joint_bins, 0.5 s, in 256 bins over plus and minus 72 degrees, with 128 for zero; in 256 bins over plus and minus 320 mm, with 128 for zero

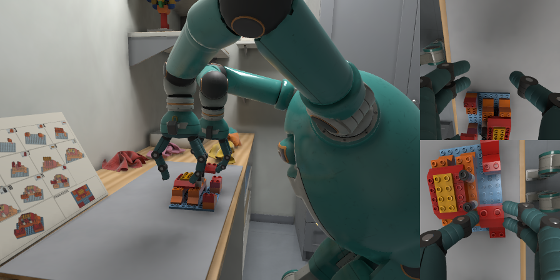R joints 132 26 -82 102 103 -98 -73, 377 43 127, 6 -27 -96, -100 5 -8, 27, tips 0 -21 145, 12 22 147, -12 23 146. L joints 150 84 -115 125 -70 74 61, 422 227 147, 0 1 -100, 100 -2 0, 49, tips 0 34 145, 12 -33 147, -12 -33 146. Torso joints 364. Base. Camera 259 883 338, 14 -98 -16, -99 -14 1

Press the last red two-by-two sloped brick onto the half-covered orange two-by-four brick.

121 122 122 128 118 133 128 24 128 128 128 128 128 128 128 128 128 128 128 128 128 128 128 128 101 128 128 128 128 128 128 128 128 128 128 128 128 128
